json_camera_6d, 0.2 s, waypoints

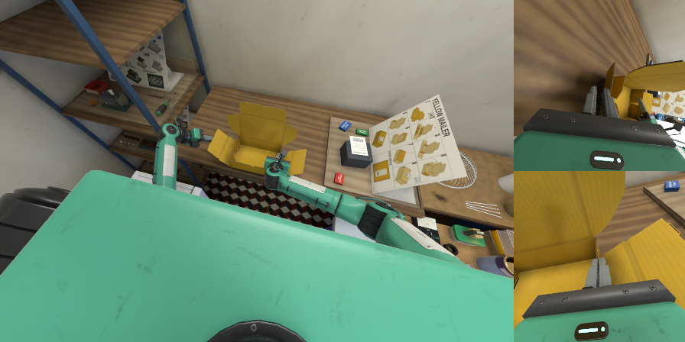R 114 -76 864, 23 -51 83, 96 25 -12, 2. L -228 -160 869, 69 -3 73, 71 -18 -68, 12. Base. Head 15 61. Camera 777, 0 -48 -88
{"right": {"position": [0.114, -0.076, 0.864], "rotation": [0.147, -0.824, -0.548, 0.961, 0.249, -0.117], "gripper": 0.002}, "left": {"position": [-0.228, -0.160, 0.869], "rotation": [-0.149, -0.983, 0.103, 0.711, -0.179, -0.680], "gripper": 0.012}, "base": [0.000, 0.000, 0.000], "head": [0.260, 1.069]}

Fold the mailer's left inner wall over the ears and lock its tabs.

{"right": {"position": [0.114, -0.073, 0.867], "rotation": [0.142, -0.822, -0.552, 0.963, 0.244, -0.116], "gripper": 0.000}, "left": {"position": [-0.197, -0.164, 0.845], "rotation": [-0.167, -0.979, 0.120, 0.678, -0.202, -0.706], "gripper": 0.013}, "base": [0.000, 0.000, 0.000], "head": [0.260, 1.068]}
